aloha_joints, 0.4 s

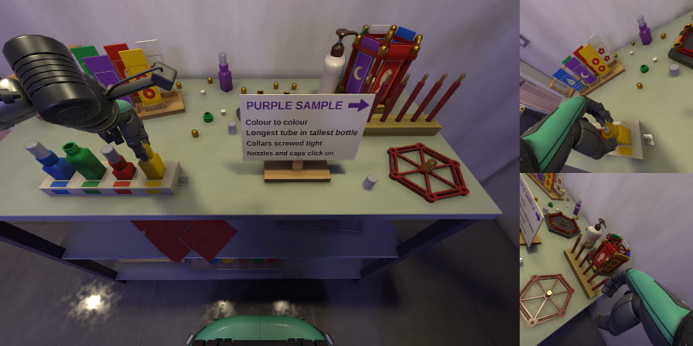R joints 80 65 -22 64 82 -98 -37, 538 -526 1050, -1 0 -100, 87 49 0, 38, tips 15 20 124, 23 73 125, 6 73 125, -10 40 66, -21 39 60. L joints 74 66 -58 133 48 -101 84, 469 238 914, 0 0 -100, -89 -46 0, 24, tips 15 -26 125, 24 -64 126, 6 -65 126, -10 -40 66, -22 -39 60. Torso joints 182. Base. Head 0 40. Camera 171 0 1218, 61 0 -79, 0 -100 0
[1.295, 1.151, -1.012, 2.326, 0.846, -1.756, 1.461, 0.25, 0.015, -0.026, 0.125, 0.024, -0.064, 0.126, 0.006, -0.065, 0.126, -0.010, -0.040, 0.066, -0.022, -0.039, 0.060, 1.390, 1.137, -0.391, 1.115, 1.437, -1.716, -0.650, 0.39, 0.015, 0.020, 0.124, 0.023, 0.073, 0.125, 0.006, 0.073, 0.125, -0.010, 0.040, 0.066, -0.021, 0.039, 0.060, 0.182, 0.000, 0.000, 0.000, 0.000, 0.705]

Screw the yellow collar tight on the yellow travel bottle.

[1.233, 1.352, -0.952, 2.338, 1.025, -1.327, 0.959, 0.07, 0.017, -0.048, 0.118, 0.022, -0.056, 0.123, 0.005, -0.056, 0.122, -0.010, -0.040, 0.063, -0.020, -0.039, 0.056, 1.390, 1.137, -0.392, 1.114, 1.437, -1.716, -0.650, 0.40, 0.015, 0.020, 0.124, 0.023, 0.074, 0.125, 0.006, 0.073, 0.125, -0.010, 0.039, 0.066, -0.021, 0.039, 0.059, 0.182, 0.000, 0.000, 0.000, -0.001, 0.705]
